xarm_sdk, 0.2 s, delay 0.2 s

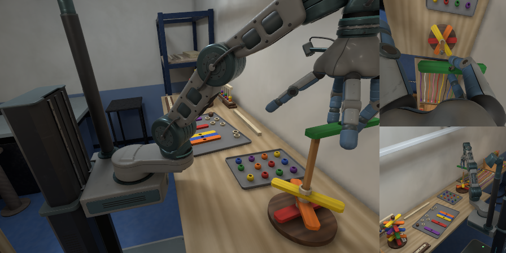R 529 -324 313, 0 0 -100, 79 -61 0, 139, tips 0 -126 136, 33 0 164, 0 31 163, -126 0 136. Base. Camera 177 -643 498, 14 90 -42, 98 -19 -8
arm.set_servo_cartesian([528.6, -324.1, 312.9, -180.0, 0.1, 52.1])
arm.set_gripper_position(735)
arm.move_thumb(0.0, -126.4, 135.6)
arm.move_index(32.6, 0.0, 164.5)
arm.move_middle(0.0, 31.3, 163.3)
arm.move_ring(-125.6, 0.0, 136.0)
base.move(0.0, 0.0, 0.0)

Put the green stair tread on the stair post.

arm.set_servo_cartesian([518.7, -313.3, 310.8, -180.0, 0.1, 53.1])
arm.set_gripper_position(658)
arm.move_thumb(0.0, -125.7, 135.1)
arm.move_index(27.5, 0.0, 163.2)
arm.move_middle(0.0, 25.4, 161.5)
arm.move_ring(-125.9, 0.0, 135.8)
